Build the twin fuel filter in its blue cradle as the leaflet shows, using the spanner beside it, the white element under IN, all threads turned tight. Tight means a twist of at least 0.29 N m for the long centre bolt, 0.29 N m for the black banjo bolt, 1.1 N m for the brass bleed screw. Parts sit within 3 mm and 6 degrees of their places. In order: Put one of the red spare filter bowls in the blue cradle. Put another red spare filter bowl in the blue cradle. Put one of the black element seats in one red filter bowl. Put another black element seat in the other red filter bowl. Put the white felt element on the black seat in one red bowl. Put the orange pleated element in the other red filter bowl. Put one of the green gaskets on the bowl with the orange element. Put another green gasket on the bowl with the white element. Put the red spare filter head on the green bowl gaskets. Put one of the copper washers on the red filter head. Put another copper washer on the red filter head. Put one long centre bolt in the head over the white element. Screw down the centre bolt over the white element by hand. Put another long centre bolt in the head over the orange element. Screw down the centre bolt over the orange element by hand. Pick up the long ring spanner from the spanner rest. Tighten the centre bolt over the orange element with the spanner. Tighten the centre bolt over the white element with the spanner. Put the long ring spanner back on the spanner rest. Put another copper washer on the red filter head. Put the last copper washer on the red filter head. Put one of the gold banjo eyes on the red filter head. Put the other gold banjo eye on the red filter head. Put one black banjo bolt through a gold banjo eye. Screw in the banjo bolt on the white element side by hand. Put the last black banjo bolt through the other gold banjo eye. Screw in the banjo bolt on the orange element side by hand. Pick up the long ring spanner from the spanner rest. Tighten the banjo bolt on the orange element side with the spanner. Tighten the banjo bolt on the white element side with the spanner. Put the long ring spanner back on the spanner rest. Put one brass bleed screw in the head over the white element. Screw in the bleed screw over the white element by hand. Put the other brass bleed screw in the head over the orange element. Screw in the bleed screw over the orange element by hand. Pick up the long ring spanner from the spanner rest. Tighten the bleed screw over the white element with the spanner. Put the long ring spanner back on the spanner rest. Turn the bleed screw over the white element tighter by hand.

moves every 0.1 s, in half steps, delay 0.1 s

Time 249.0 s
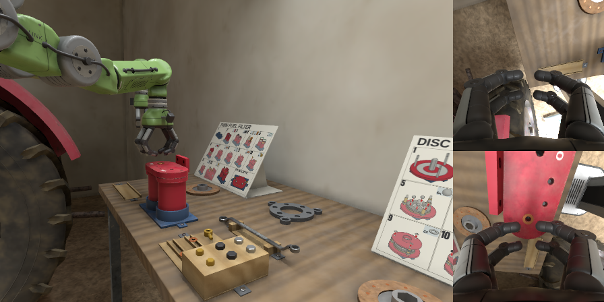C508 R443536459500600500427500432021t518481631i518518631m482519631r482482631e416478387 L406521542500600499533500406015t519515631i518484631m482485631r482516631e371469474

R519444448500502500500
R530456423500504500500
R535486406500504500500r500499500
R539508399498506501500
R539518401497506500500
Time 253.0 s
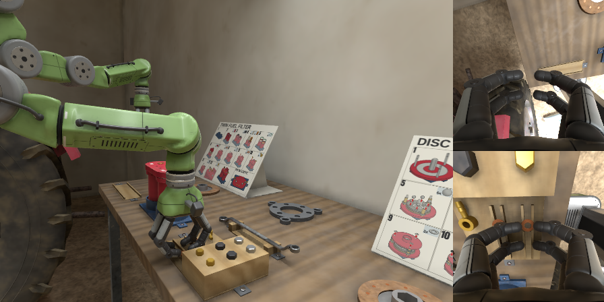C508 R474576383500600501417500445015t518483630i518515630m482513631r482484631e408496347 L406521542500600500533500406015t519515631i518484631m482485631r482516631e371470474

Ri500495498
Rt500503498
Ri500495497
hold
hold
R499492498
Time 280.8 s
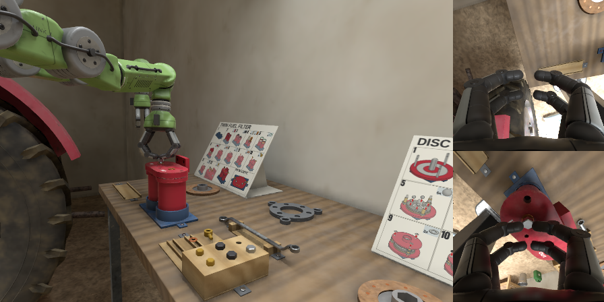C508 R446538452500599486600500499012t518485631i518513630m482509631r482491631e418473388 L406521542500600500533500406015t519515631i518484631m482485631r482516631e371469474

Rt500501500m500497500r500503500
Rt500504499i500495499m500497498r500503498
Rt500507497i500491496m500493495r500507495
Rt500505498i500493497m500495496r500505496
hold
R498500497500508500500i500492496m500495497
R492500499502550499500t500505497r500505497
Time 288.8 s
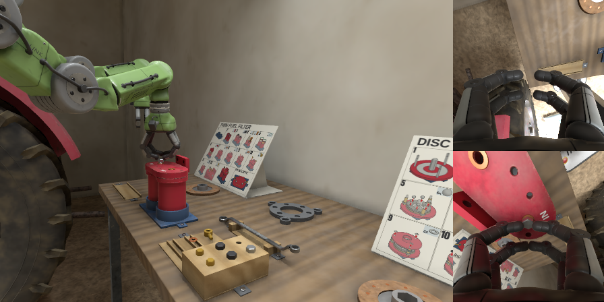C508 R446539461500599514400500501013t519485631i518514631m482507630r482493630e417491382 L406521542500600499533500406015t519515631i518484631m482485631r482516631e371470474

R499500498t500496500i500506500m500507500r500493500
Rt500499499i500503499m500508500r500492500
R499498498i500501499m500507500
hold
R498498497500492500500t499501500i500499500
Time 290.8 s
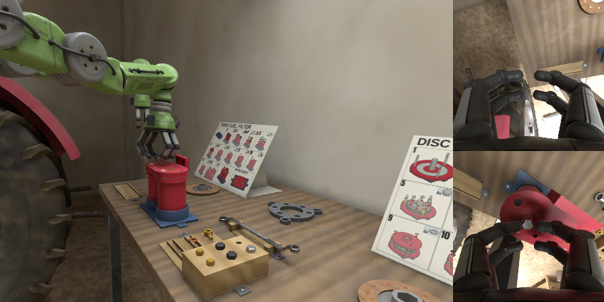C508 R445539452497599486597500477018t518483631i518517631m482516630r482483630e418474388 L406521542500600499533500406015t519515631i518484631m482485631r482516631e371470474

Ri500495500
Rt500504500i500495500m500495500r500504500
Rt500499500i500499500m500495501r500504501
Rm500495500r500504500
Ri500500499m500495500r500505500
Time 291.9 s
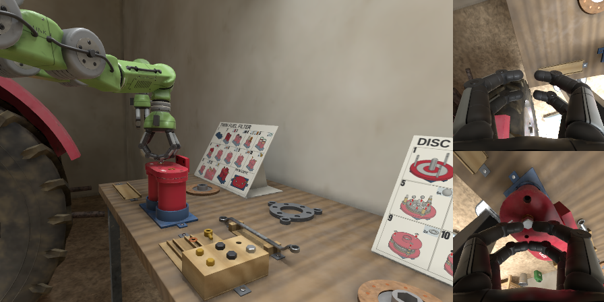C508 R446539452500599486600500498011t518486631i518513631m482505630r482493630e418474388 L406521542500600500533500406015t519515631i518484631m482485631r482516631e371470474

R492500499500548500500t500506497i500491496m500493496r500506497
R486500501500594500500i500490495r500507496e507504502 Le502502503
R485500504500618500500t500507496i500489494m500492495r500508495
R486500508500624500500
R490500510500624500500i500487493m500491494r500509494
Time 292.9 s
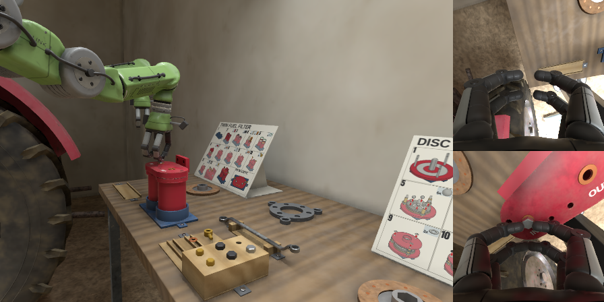C508 R442539458487599505465500406011t518486631i518513631m482505630r482493630e419485384 L406521542500600500533500406015t519515631i518484631m482485631r482516631e371470474

R510502510500624500500
R513500508500624500500
R515500504500624500500
R516502501500616500500t500506497i500491495m500493496r500507496
R510500497500574500500t500502499i500497499m500497499r500503499
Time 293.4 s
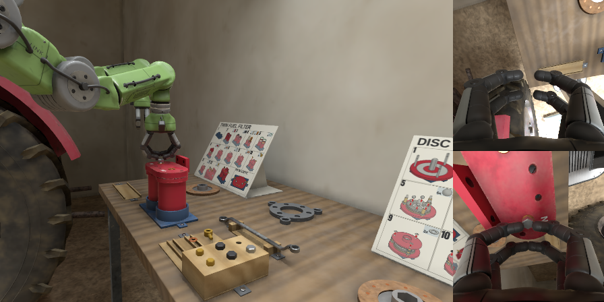C508 R446539461498599514401500489011t518486631i518513631m482505630r482493630e417491382 L406521542500600499533500406015t519515631i518484631m482485631r482516631e371470474

R504500495500528500500t500499500i500501500m500501500r500499500
Rt500498500
Rt500497500i500502500m500502500r500498500
R499500498t500497500i500503500m500502500r500498500
Rt500496500i500506500m500507500r500493500
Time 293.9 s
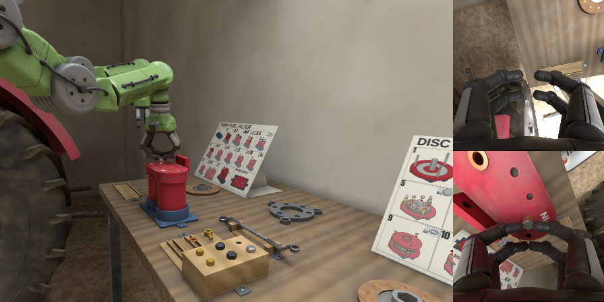C508 R446539461500599514400500501015t518484631i518515631m482507630r482491630e417491382 L406521542500600500533500406015t519515631i518484631m482485631r482516631e371470474

Rt500499500i500504500m500509500r500493500
Ri500501499m500508500r500494500
hold
hold
Rt501501499i500499500
Rr500499500
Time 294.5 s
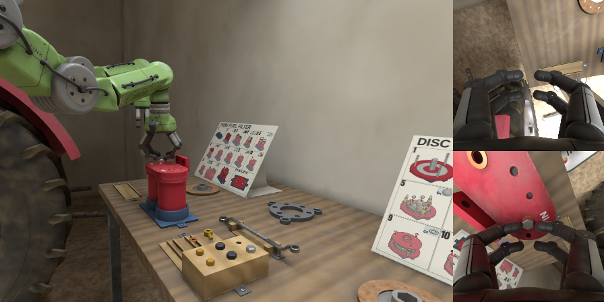C508 R446539461500599514400500501018t519483630i518517631m482516630r482484630e417491382 L406521542500600500533500406015t519515631i518484631m482485631r482516631e371470474

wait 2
R492498496500450500500
R485498494500400500500
R484498489500380500500
R486498488501378502500
R488498484501376502500
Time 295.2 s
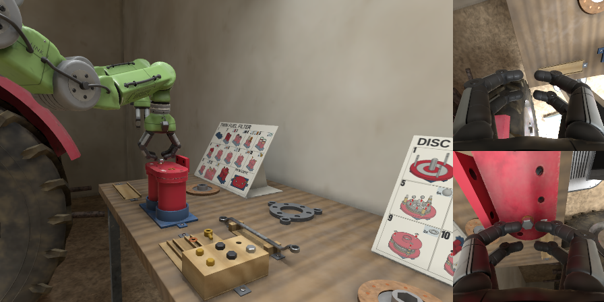C508 R443539460492599511421500438018t519483630i518517631m482516630r482483630e418488383 L406521542500600500533500406015t519515631i518484631m482485631r482516631e371470474

R491498482502376499500
R496498481502376499500
R497498480500376500500
R503498480500376500500
R506498481500378500500
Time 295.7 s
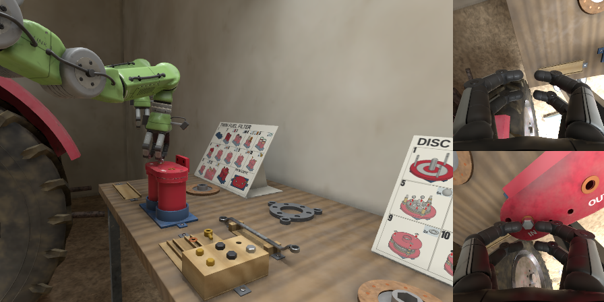C508 R442539455487599497522500402018t519483630i518517631m482516630r482483630e419481386 L406521542500600500533500406015t519515631i518484631m482485631r482516631e371470474

R510498483500376500500
R512498486500376500500
R514498489500376500500
R514498492500386500500t500503500i500497500m500498500r500502500
R509498496500428500500t500505500i500495500m500495500r500504500
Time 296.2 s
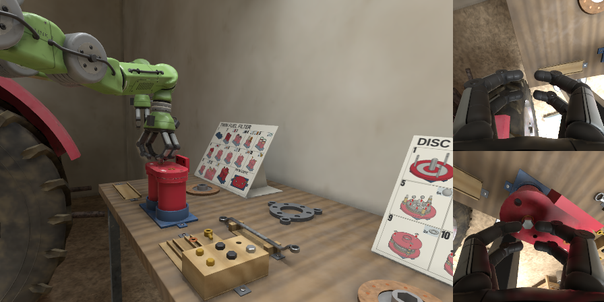C508 R445539452497599486597500477018t519483630i518517631m482516630r482483630e418474388 L406521542500600499533500406015t519515631i518484631m482485631r482516631e371470474

R503498498500472500500i500495500r500504500
R500500497t500499500i500495500m500495500r500504500
Ri500499500m500495500r500504500
Rm500495500r500504500
Rm500495500r500504500
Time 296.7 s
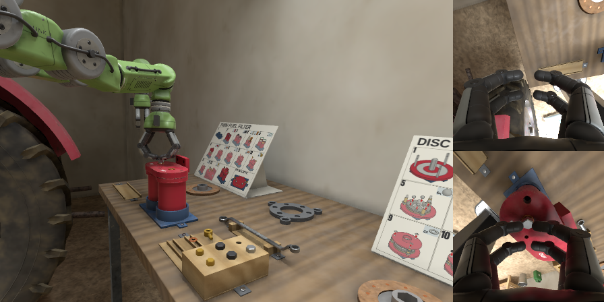C508 R446539452500599486600500499012t519485630i518513631m482510630r482489630e418474388 L406521542500600500533500406015t519515631i518484631m482485631r482516631e371470474

Ri500501500m500495500r500505500
hold
Rr500505500
Rt500503499i500495498m500497498r500503498
Rt500505498i500494497m500495496r500504496
Ri500493497m500494496r500504496
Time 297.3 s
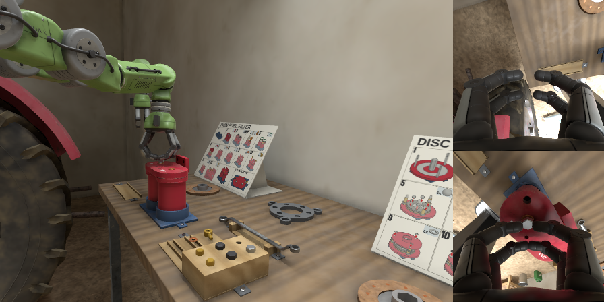C508 R446539452500599486600500498011t519485630i518513631m482506631r482493630e418474388 L406521542500600499533500406015t519515631i518484631m482485631r482516631e371470474

Rt500505499i500492497r500505497
R498498497500508500500t500506498i500491496m500493497r500506497
R492500499500550500500m500493496e505496504 Le502502503
R487500500500594500500t500506496i500489494m500492495r500508496
R485500504500618500500 Le502492503
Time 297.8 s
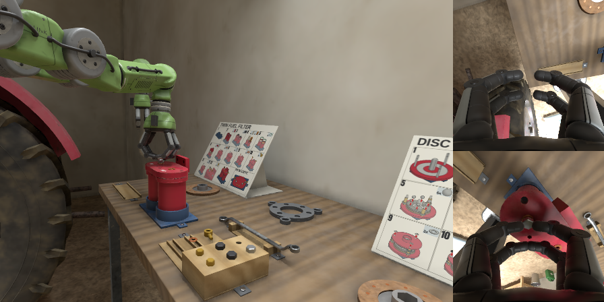C508 R445539452495599487594500465011t519486631i518513631m482505630r482493630e419474388 L406521542500600499533500406015t519515631i518484631m482485631r482516631e371471474

R485500506500624500500t500507496i500488493m500491494r500509495
R487500510500624500500
R491500512500624500500
R495500514500622500500
R498500514500624500500
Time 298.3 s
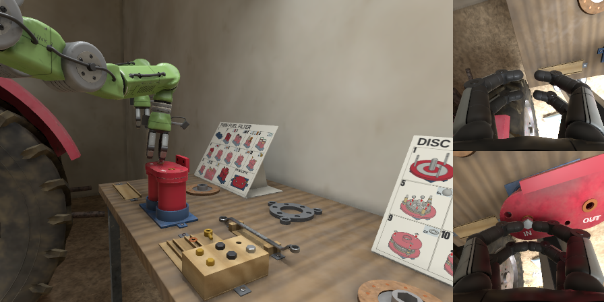C508 R442539456486599499509500400011t519486631i518513631m482505630r482493630e419482386 L406521542500600500533500406015t519515631i518484631m482485631r482516631e371470474

R502500513500624500500
R507500512500624500500
R510500510500622500500
R513500508500622500500
R515500504500624500500
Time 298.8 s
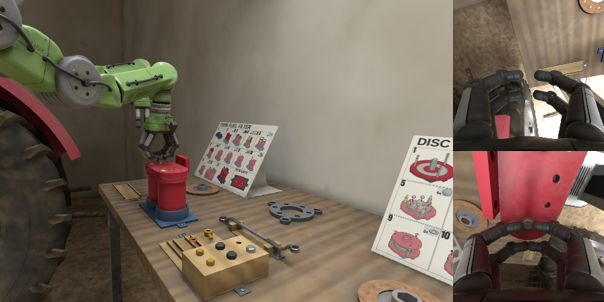C508 R444539460493599512415500448011t519486631i518513631m482505630r482493630e418489383 L405521542500600499533500406015t519515631i518484631m482485631r482516631e371470474

R516500501500616500500t500506497i500490495m500493496r500507496
R510500500500574500500t500502499i500497499m500497499r500503499
R503500498500530500500t500499500i500501500m500501500r500499500
Rt500498500
Rt500497500i500503500m500502500r500498500
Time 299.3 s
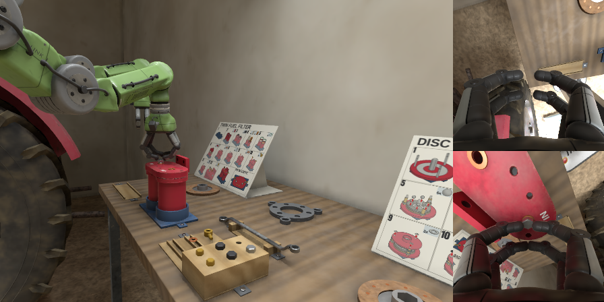C508 R446539461500599514400500502012t519485631i518514631m482506631r482492630e417492382 L406521542500600500533500406015t519515631i518484631m482485631r482516631e371470474

Rt500497500i500503500m500502500r500498500
Rt500496500i500506500m500506500r500494500
Rt500499500i500503500m500510500r500493500
Ri500501500
Ri500499500
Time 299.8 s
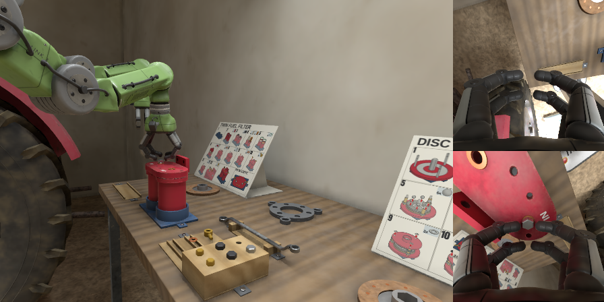C508 R446539461500599514400500502020t519482631i518518631m482514630r482485630e417492382 L406521542500600499533500406015t519515631i518484631m482485631r482516631e371470474

R499498496500492500500t499501500r500498500
R494498495500450500500
R485498494500404500500
R484498492502380499500
R486500488501378502500
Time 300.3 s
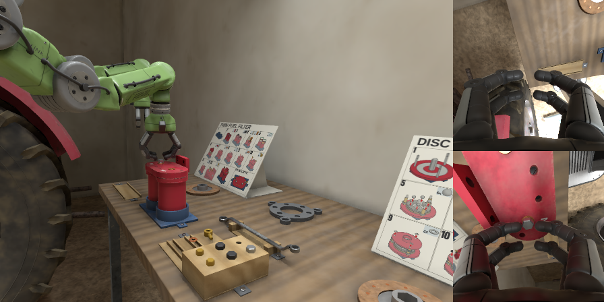C508 R444539460493599512415500447018t518483631i518517631m482517631r482483630e418490383 L406521542500600499533500406015t519515631i518484631m482485631r482516631e371470474

R490500483501378502500
R491498482500376500500
R496498481502376499500
R498496481501376502500
R503498480500376500500
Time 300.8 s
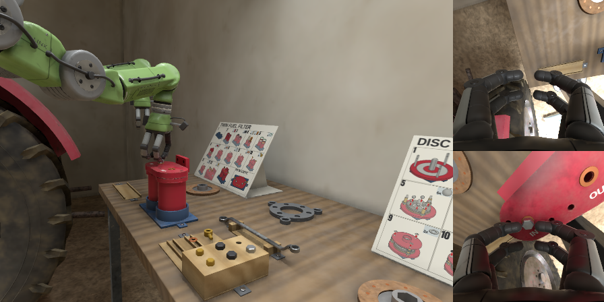C508 R442539456486599499511500401018t518483631i518517631m482517631r482483630e419483386 L406521542500600500533500406015t519515631i518484631m482485631r482516631e371470474

R504498482500376500500
R508498484500378500500
R512498486500378500500
R514498489500376500500
R514498492501384502500t500503500i500497500m500497500r500502500
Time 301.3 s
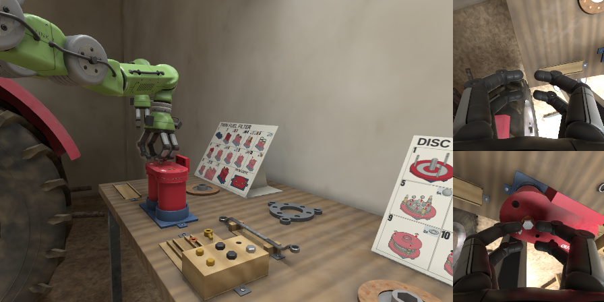C508 R445539452495599487594500466018t518483631i518517631m482517631r482483630e419476389 L406521542500600499533500406015t519515631i518484631m482485631r482516631e371470474

R510498493500426500500t500505500i500494500m500495500r500505500
R504500495500472500500t500505500
Rt500504500i500494499m500495500r500505500
Rt500499499i500499499m500495500r500505500
Rm500495500r500505500
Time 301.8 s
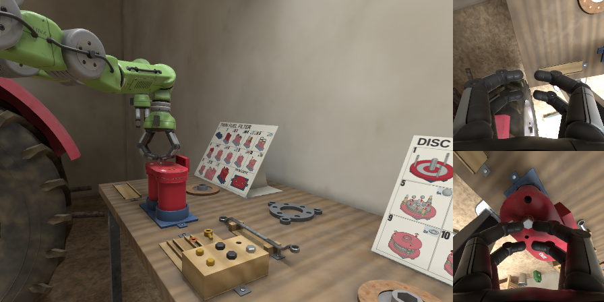C508 R446539452500599486600500499011t518486631i518514631m482511631r482489630e418474388 L405521542500600500533500406015t519515631i518484631m482485631r482516631e371470474

Rm500495500r500505500
Rm500495500r500505500
R498498497t500502500i500498499m500498499r500501499
Rt500504499i500495498m500496497r500504497
hold
Rt500505498i500492497m500494497r500506497
Rt500506498i500491496m500494497r500506497
Rt500506497i500490495m500493496r500507496
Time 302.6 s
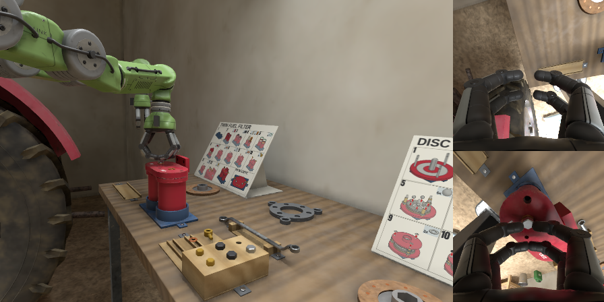C508 R446539452499599486600500498011t518486631i518513631m482506630r482494630e418474388 L406521542500600500533500406015t519515631i518484631m482485631r482516631e371470474

Rt500507497i500489495m500493496r500507496
R498500497500508500500t501507496i500488494m500492495r500508496
R492500499500550500500i500487493m500491494r500509495e505494504 Le502502503
R486500501500594500500
R485500504500618500500
R486500508500624500500
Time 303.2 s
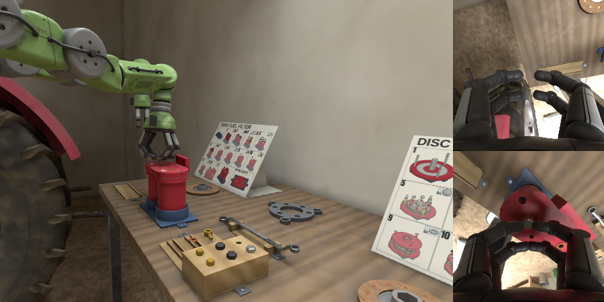C508 R444539452493599487589500455011t519486631i518513631m482505630r482494629e419475388 L406521542500600500533500406015t519515631i518484631m482485631r482516631e371470474

R488500511500624500500
R492500513500624500500
R495500514500624500500
R501500514500622500500
R505500514500622500500
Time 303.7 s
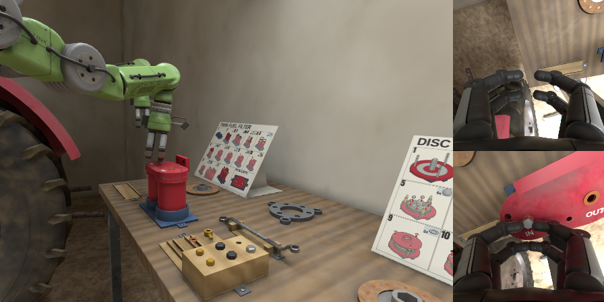C508 R442539456486599500498500400011t519486631i518513631m482505630r482494629e419484385 L406521542500600499533500406015t519515631i518484631m482485631r482516631e371470474

R507500512500624500500
R510500510500624500500
R513500508500624500500
R515500504500624500500
R516500501500616500500t499506497i501490495m500493496r500506497
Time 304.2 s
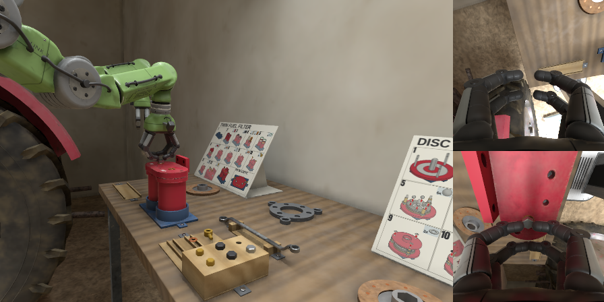C508 R444539461494599513409500458011t519486631i518513631m482505630r482494629e417490382 L406521542500600499533500406015t519515631i518484631m482485631r482516631e371470474

R510500497500574500500t500502499i500497499m500497499r500502499
R502500496500528500500t500499500i500501500m500501500r500499500
Rt500498500r500499500
Rt500497500i500503500m500502500r500499500
R500500497t500497500i500503500m500502499r500498499
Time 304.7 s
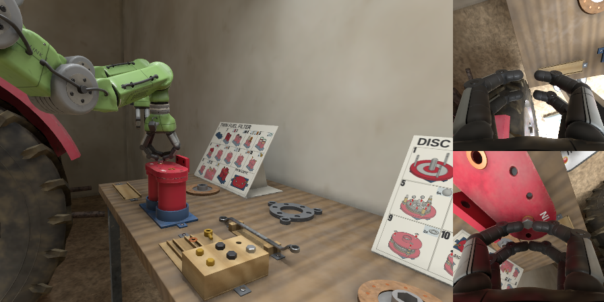C508 R446539461500599514400500502013t519485631i518514631m482507630r482493630e416492382 L406521542500600500533500406015t519515631i518484631m482485631r482516631e371470474

Rt500496500i500505500m500506500r500494500
Rt500499499i500502499m500509500r500492500
Rr500493501
Rt500501500r500495501
R498498497500492500500t500501500
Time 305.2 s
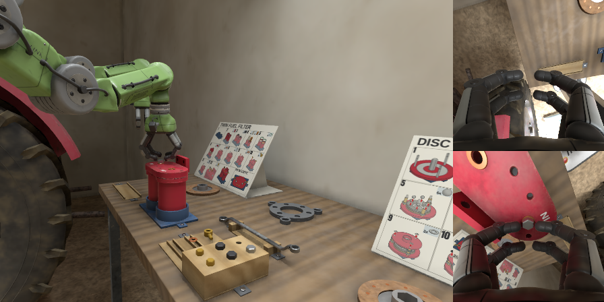C508 R446539461500599514400500501019t519482630i518517630m482515630r482485630e417492382 L406521542500600499533500406015t519515631i518484631m482485631r482516631e371470474

R492498496500450500500
R487498492500404500500
R484498489500382500500
R485500486500378500500
R489500486501376502500
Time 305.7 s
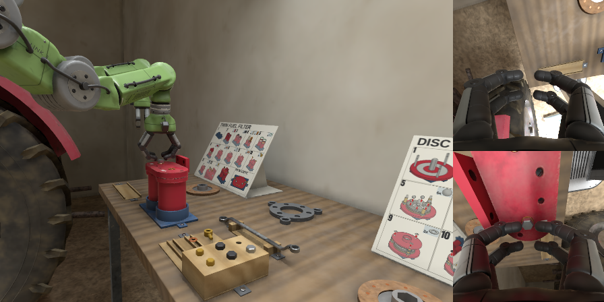C508 R443539459492599511421500438018t519483630i518517630m482517630r482484631e418489383 L406521542500600500533500406015t519515631i518484631m482485631r482516631e371470474

R492498483501376502500
R496496481500378500500
R497498480500376500500
R501498482500376500500
R504498482501378502500
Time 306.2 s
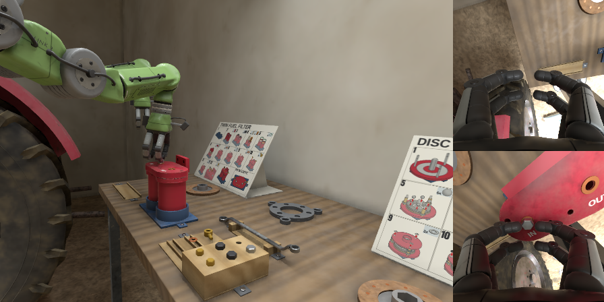C508 R442539455486599497522500402018t519483630i518517630m482517630r482483631e419481387 L406521542500600499533500406015t519515631i518484631m482485631r482516631e371470474

R511498484501376502500
R514498485500376500500
R514498489502376499500
R514498492502386499500t500503500i500497500m500498500r500503500
R508498494500428500500t500505500i500495500m500495500r500505500
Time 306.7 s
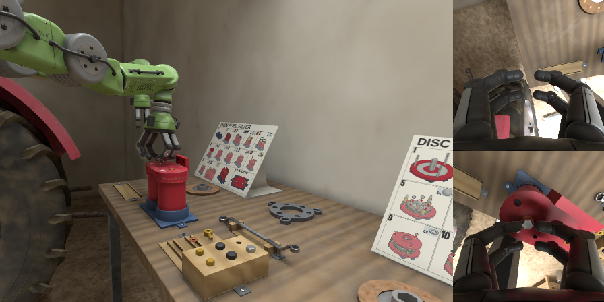C508 R446539452498599487599500486017t519484630i518517630m482517630r482484631e418475388 L406521542500600499533500406015t519515631i518484631m482485631r482516631e371470474

R502498496500472500500
Rt500501500i500495500m500495500r500505500
R500500497500500500500t500498500i500499500m500495500r500505500
Rm500495500r500505500
Ri500501500m500495500r500505500
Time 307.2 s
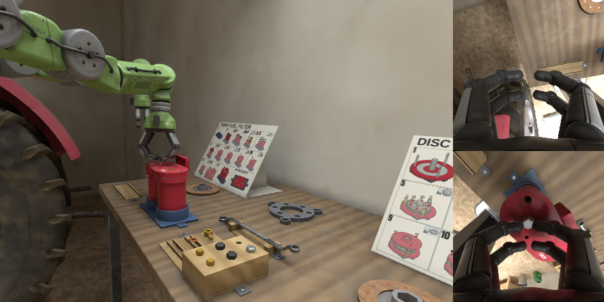C508 R446539452500599486600500499012t519485631i518513631m482510630r482490631e418474388 L406521542500600500533500406015t519515631i518484631m482485631r482516631e371470474

Rm500495500r500505500
Rt500502499i500498499m500499499r500502499
Rt500506498i500492497m500495497r500505497
R498498497500508500500r500505496
R492498499500550500500e505496504 Le502502503
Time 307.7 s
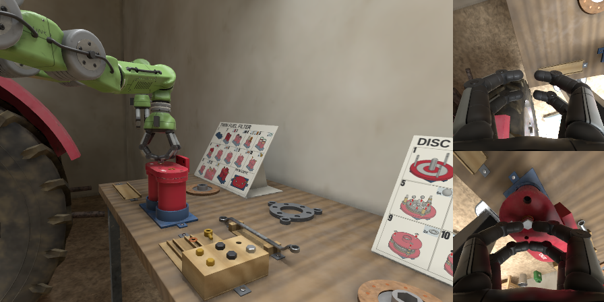C508 R446539452499599486600500497011t519486631i518513631m482507630r482494630e418474388 L406521542500600500533500406015t519515631i518484631m482485631r482516631e371470474

R486500501500596500500i500492496m500495497r500505497 Le502496503
R485500504500618500500t500505497i500491495m500494496r500506496
R485500506500622500500t500506497i500490495m500493496r500507496
R487500510500624500500i500489494
R491500512500624500500t500507496i500488493m500492495r500508495
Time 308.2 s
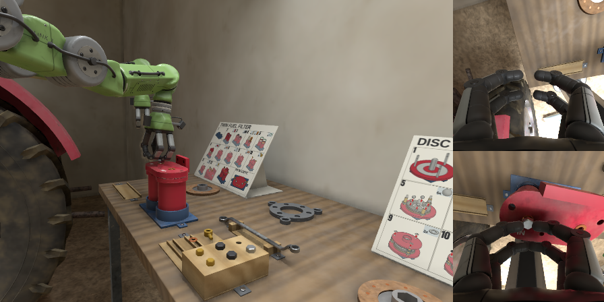C508 R442539454488599493551500414011t519486631i518513631m482506629r482494630e419479387 L406521542500600499533500406015t519515631i518484631m482485631r482516631e371470474

R495500514500624500500
R498500514500622500500
R502500513500622500500
R507500512500624500500
R510500510500624500500
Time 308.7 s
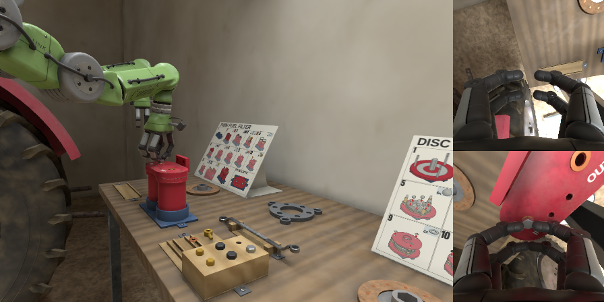C508 R442539459488599507445500416011t519486631i518513631m482506629r482494630e418487384 L406521542500600499533500406015t519515631i518484631m482485631r482516631e371470474

R513500508500624500500
R515500504500624500500
R516500501500616500500t500506497i500490495m500493496r500507496
R509500498500574500500t500502499i500497499m500498499r500502499
Rt500499500i500501500m500501500r500499500
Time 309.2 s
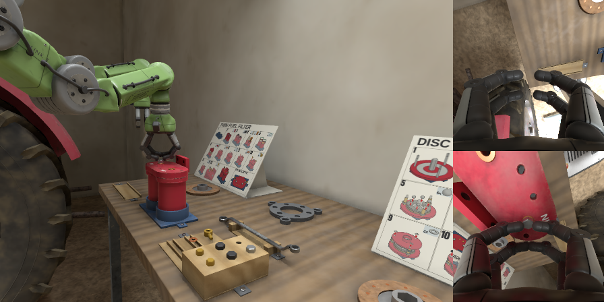C508 R446539461500599514400500499011t519486631i518513631m482506629r482494630e417492382 L405521542500600499533500406015t519515631i518484631m482485631r482516631e371470474

Rt500498500
R499500496500500500500t500497500i500503500m500502500r500498500
Rt500497500i500503500m500502500r500498500
R499498498t500496500i500505500m500506500r500494500
Rt500499500i500503500m500508501r500492501
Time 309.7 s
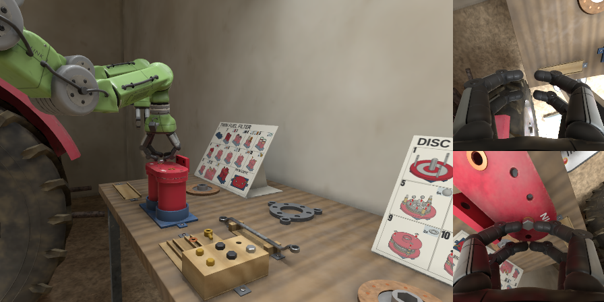C508 R446539461500599513400500501018t519483631i518516631m482509630r482491630e417492382 L406521542500600500533500406015t519515631i518484631m482485631r482516631e371470474

Ri500501500r500492501
hold
Rt500501500m500502500
hold
Ri500499500
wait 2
R494498495500450500500
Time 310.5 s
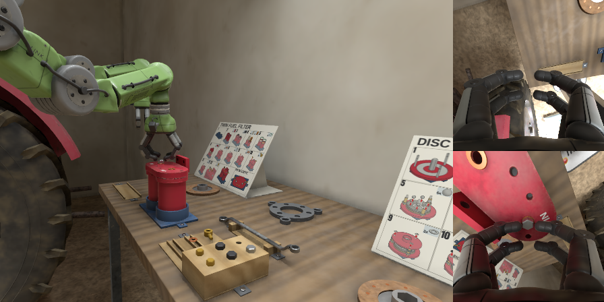C508 R446539461500599514400500501018t519483631i518517631m482516630r482483631e417492382 L406521542500600499533500406015t519515631i518484631m482485631r482516631e371470474

R485498494501400502500
R484498489501378502500
R486500488502378499500
R489500486502378499500
R492498483500376500500
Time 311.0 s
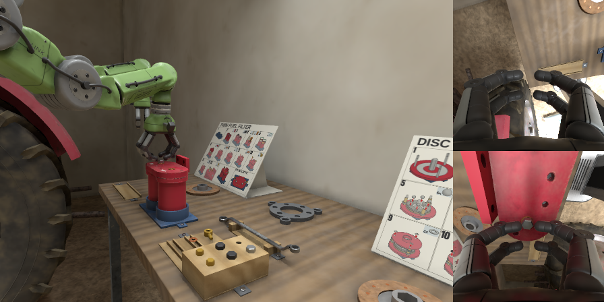C508 R443540459490599509437500422017t519483631i518517631m482516630r482483631e418488384 L406521542500600500533500406015t519515631i518484631m482485631r482516631e371470474

R496498481500376500500
R497498480501376502500
R503498480500376500500
R506496481500376500500
R508498484500376500500
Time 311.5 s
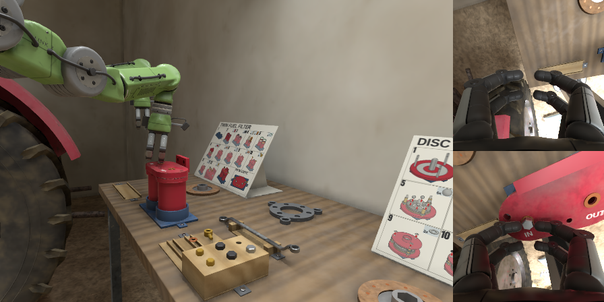C508 R442540454488599494543500410017t519483631i518517631m482516630r482483631e419480387 L406521542500600499533500406015t519515631i518484631m482485631r482516631e371470474

R512498486500378500500
R514498489500378500500
R514498492500384500500t500503500i500497500m500497501r500503500
R508498494500426500500t500505500i500495500m500495501r500506500
R502498496500472500500i500494500m500495500
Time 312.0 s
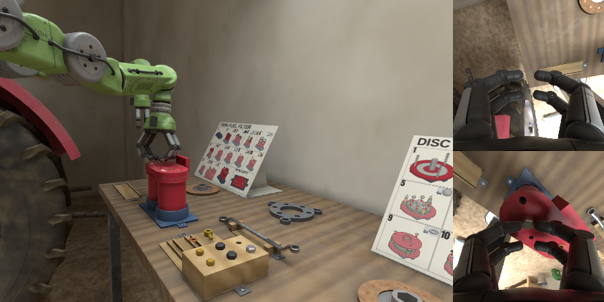C508 R446539452499599486600500494015t519485631i518516631m482516631r482484631e418475388 L406521542500600499533500406015t519515631i518484631m482485631r482516631e371470474

Rt500504500i500494500m500494500r500506500
Rt500499499i500499499m500494499r500506499
Rm500495500r500506500
Rm500494500r500505500
Rt500503499i500494498m500497498r500502498
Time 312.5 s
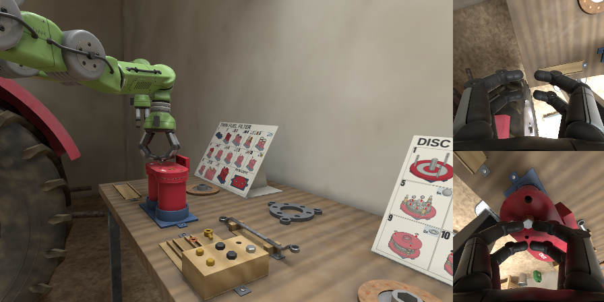C508 R446539452500599486600500499011t519486630i518513631m482508631r482493631e418475388 L406521542500600500533500406015t519515631i518484631m482485631r482516631e371470474

R498500497500508500500t500505498i500493497m500496496r500503496
R492500499500550500500i500492497r500504496e505494504 Le502502503
R486500501500596500500t500506498i500491496m500495497r500505497
R485500504500620500500t500506497i500490495r500506497
R485500506500624500500t500507497i500489495m500494497
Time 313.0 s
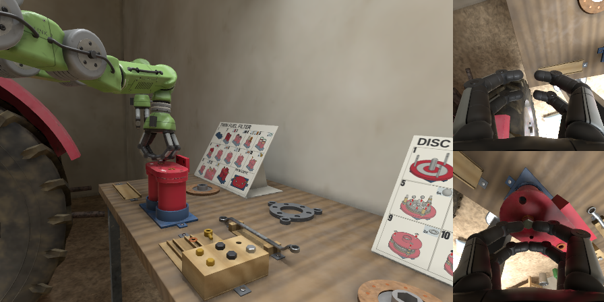C508 R444539452494599487589500455011t519486631i518513631m482506629r482494629e419476388 L405521542500600499533500406015t519515631i518484631m482485631r482516631e371470474

R489500508500622500500i500488494m500493496r500507496
R491500512500622500500t499508496i500487493
R495500514500624500500i500486492m500492495r500508495
R498502514500624500500
R502502513500624500500
